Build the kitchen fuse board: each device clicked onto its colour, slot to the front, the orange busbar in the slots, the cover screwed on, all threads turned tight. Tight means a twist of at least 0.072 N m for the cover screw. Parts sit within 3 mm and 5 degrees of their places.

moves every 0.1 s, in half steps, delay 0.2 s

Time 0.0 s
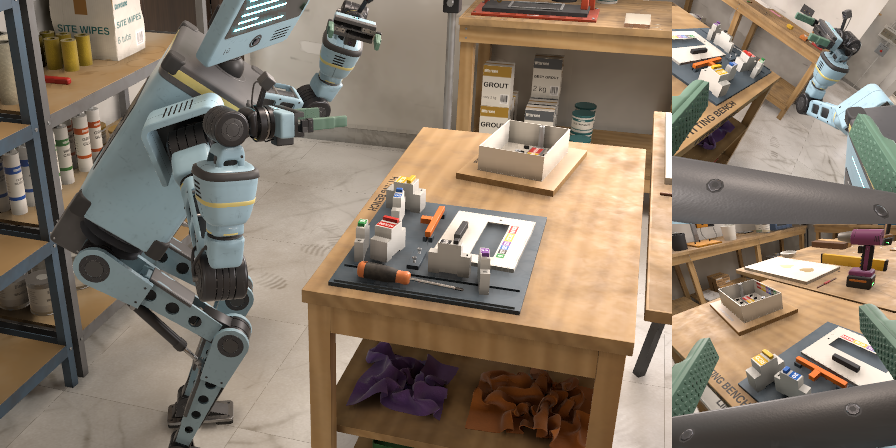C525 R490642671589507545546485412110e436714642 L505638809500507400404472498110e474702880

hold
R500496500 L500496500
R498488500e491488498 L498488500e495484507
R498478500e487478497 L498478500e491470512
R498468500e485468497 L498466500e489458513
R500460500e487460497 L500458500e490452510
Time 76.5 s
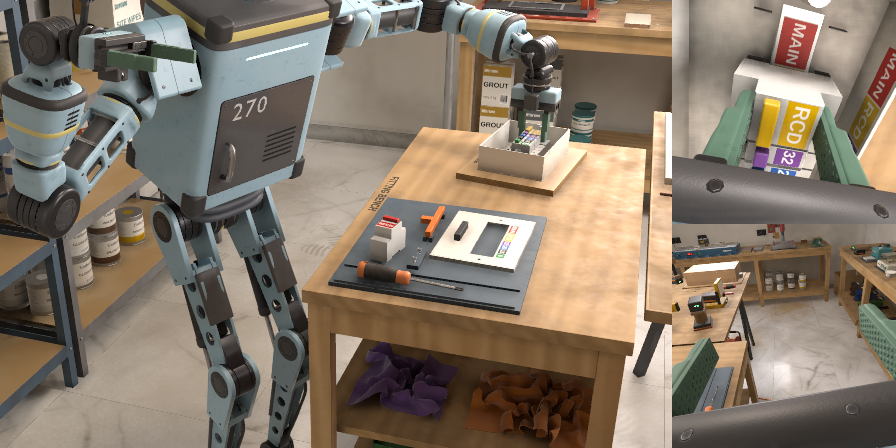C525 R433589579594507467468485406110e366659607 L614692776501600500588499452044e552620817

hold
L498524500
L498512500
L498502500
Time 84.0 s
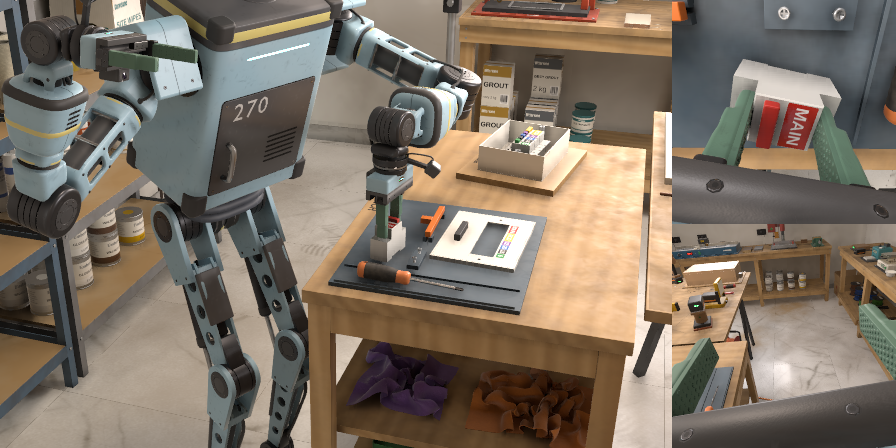C525 R434589579594507467468485406110e366659607 L519694653500600500450499414044e557644720

L501406504500498500500
L512402516500494500500e515436505
L524414533502488500500e526430525
L544450558502480500500e538456557
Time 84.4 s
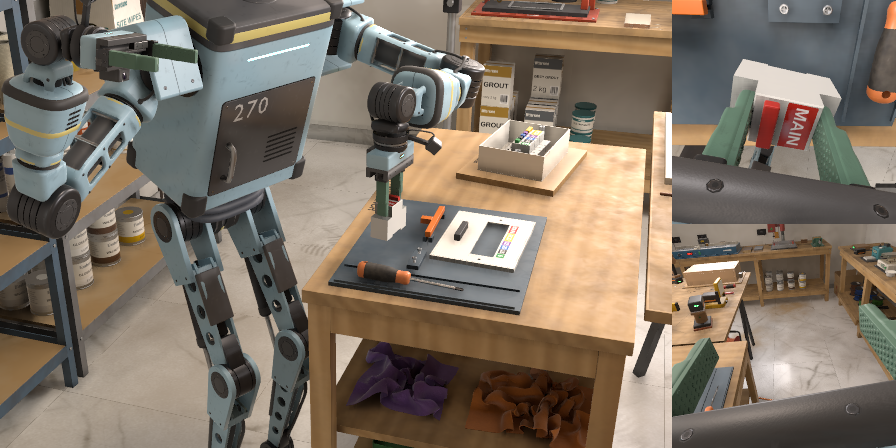C525 R434589579594507467468485406110e366659607 L520679653500600499450499413044e560633719

L559484579500474500500
L567498587500470500500
L570498589500470500500
L567500587500470500500
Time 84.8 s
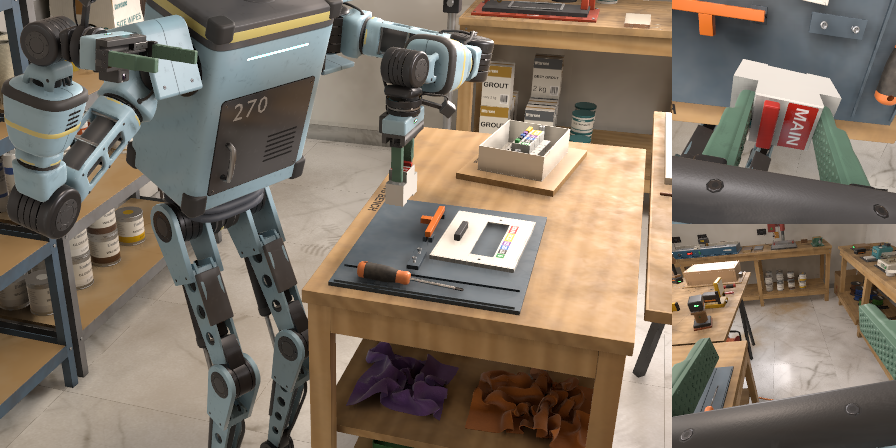C525 R434589579594507467468485406110e366659607 L530670667500600499465499406044e568627736

L565500586500470500500
L567500587502470502500
L567500587502470502500
L567500587500470500500
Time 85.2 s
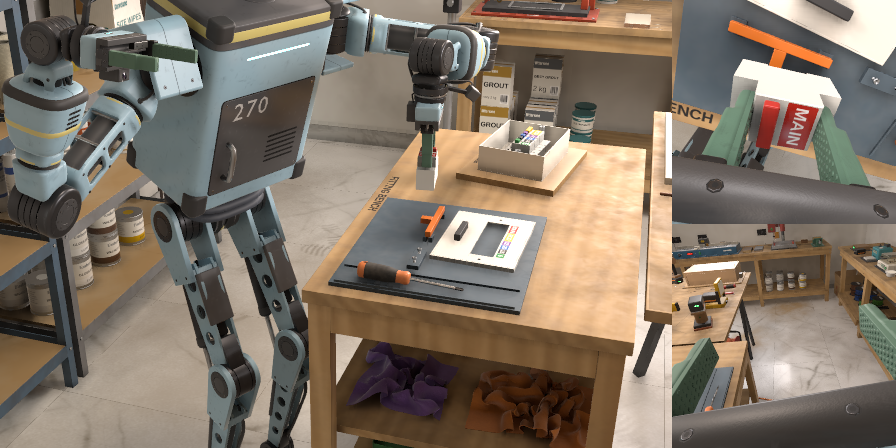C525 R434589579594507467468485406110e366659607 L546670688500600499490499401044e572628759

L567500587500468500500
L567500587500468500500e481482607
L565500588502470500500
L567498585502470500500
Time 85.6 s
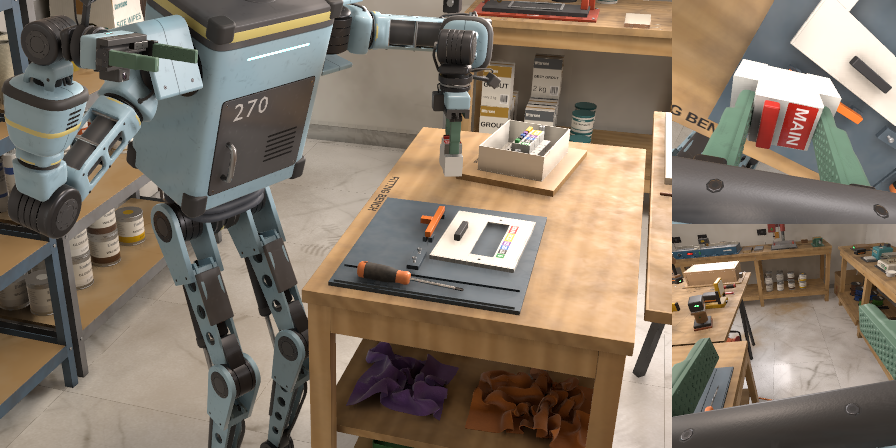C525 R434589580594507467468485406110e366659607 L558670705500600499510499401044e570626783

L567498587500470500500
L567500587500470500500
L567500587500470500500
L567500585500470500500
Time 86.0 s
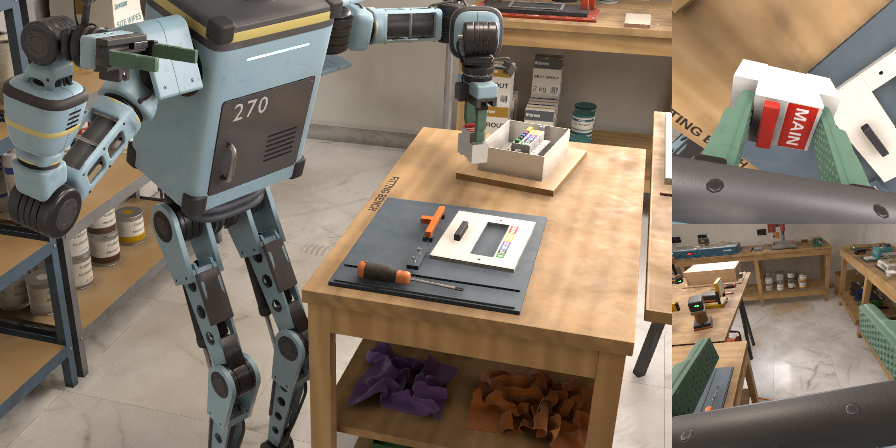C525 R434589579594507467468485406110e366659607 L574670726500600499535499406044e563622802

L567498585500470500500
L567498587502470500500
L567500587502470500500
L565500586500470498500
